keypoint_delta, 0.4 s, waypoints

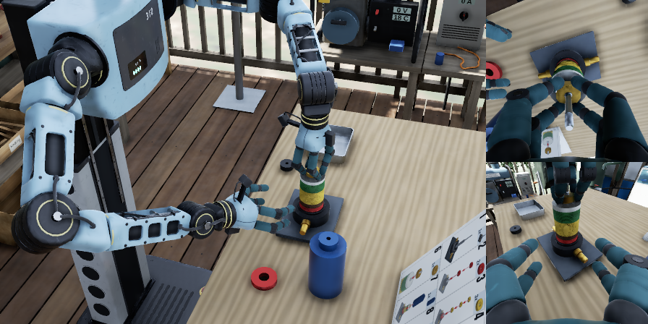R 34 904 981, 75 36 56, 60 0 -80, 74, tips 18 -45 131, 19 45 131, -19 45 131, -19 -45 131. L 126 861 1048, 0 100 0, 61 0 80, 8, tips 20 13 129, 19 -11 129, -19 -7 130, -19 12 129. Base. Camera 1017, -2 62 78, 100 4 0

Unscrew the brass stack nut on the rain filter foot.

R500500501498499503503499495i500501500m500500499r500500500 L499499501475500497526499504t499492496i500512494m500517491r500489495 B500500500
